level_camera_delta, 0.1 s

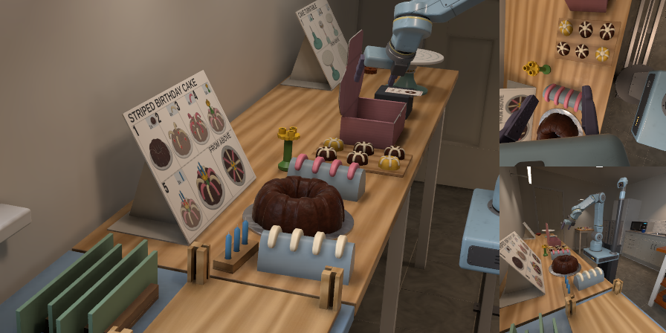R 354 485 1947, -11 85 52, 99 10 5, 72. Base. Camera 753, 1 35 94, 100 -4 0

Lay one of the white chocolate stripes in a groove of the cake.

R482511472494527500500 B500500500
